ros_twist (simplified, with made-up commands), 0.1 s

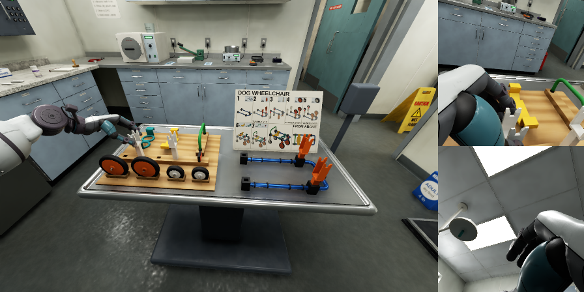R 599 -557 308, 57 81 13, 0 -16 99, 50, tips 22 23 153, 30 93 155, 6 93 155. L 819 396 136, 3 -71 -70, -100 -2 -3, 33, tips 21 -30 153, 34 -83 155, 9 -84 154. Base. Head 3 36. Camera 262 5 510, 81 4 -59, 5 -100 0

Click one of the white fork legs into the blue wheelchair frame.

right_twist: {linear: {x: 0.000, y: 0.000, z: 0.000}, angular: {x: 0.00, y: 0.00, z: 0.00}}
right_gripper: {position: 0.051}
right_thumb: {thumb_x: 0.000, thumb_y: 0.000, thumb_z: 0.000}
right_index: {index_x: 0.000, index_y: 0.000, index_z: 0.000}
right_middle: {middle_x: 0.000, middle_y: 0.000, middle_z: 0.000}
left_twist: {linear: {x: 0.000, y: 0.000, z: 0.000}, angular: {x: 0.00, y: 0.00, z: 0.00}}
left_gripper: {position: 0.017}
left_thumb: {thumb_x: 0.000, thumb_y: 0.000, thumb_z: 0.000}
left_index: {index_x: -0.006, index_y: 0.015, index_z: -0.004}
left_middle: {middle_x: 0.000, middle_y: 0.000, middle_z: 0.000}
cmd_vel: {linear: {x: 0.000, y: 0.000}, angular: {z: 0.00}}
head: {pan: 0.00, tilt: 0.00}
